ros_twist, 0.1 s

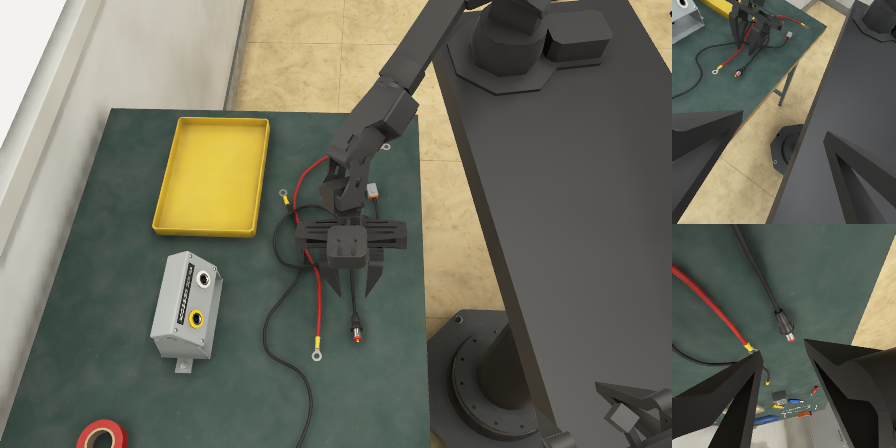R 421 -6 70, 5 56 -83, -99 16 5, 35. L 241 217 257, 15 -67 -73, -97 -22 0, 66. Camera 465 285 786, -4 -49 -87, -99 12 -2

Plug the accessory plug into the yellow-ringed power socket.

right_twist: {linear: {x: 0.003, y: 0.041, z: -0.088}, angular: {x: -0.06, y: -0.14, z: 0.30}}
right_gripper: {position: 0.035}
left_twist: {linear: {x: 0.000, y: 0.000, z: 0.000}, angular: {x: 0.00, y: 0.00, z: 0.00}}
left_gripper: {position: 0.066}
